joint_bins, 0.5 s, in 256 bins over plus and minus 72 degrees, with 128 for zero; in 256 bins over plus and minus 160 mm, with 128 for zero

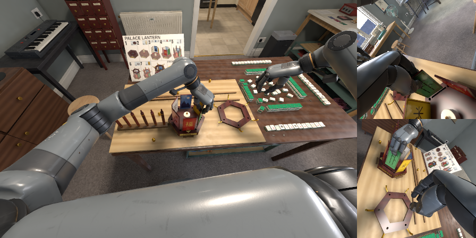R joints -13 76 27 109 107 -81 -45, 452 -442 268, 1 0 -100, 57 82 1, 11, tips 17 33 123, 25 60 125, 6 60 124, -13 40 67. L joints 61 16 -55 91 90 -76 -53, 444 -171 183, 4 -9 -100, 60 80 -5, 0, tips 17 -39 123, 24 -55 124, 6 -54 124, -13 -42 57. Torso joints 645. Base. Head -8 58. Camera 118 -9 645, 53 -8 -84, -14 -99 0

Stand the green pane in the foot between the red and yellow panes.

128 128 128 128 128 128 128 27 128 128 128 128 128 128 128 128 128 128 128 128 127 128 128 129 128 128 128 0 128 128 128 128 128 128 128 128 128 128 128 128 128 128 128 128 128 128
